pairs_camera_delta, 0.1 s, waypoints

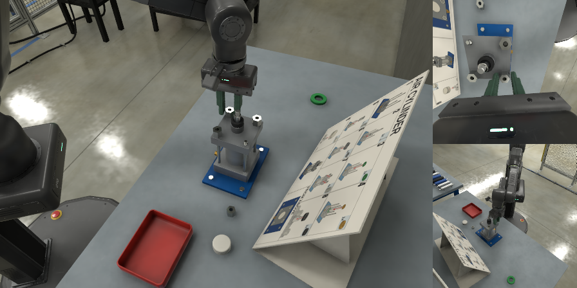R 31 -79 732, 4 65 76, -94 -22 24, 26. Base. Camera 660, -4 -65 -76

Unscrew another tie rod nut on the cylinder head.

position x=+0 y=+1 z=+0 rotation rx=+1.2 ry=+18.9 rz=+22.0 grip=-26 | base forward=+1 left=+0 turn_left=+0.0
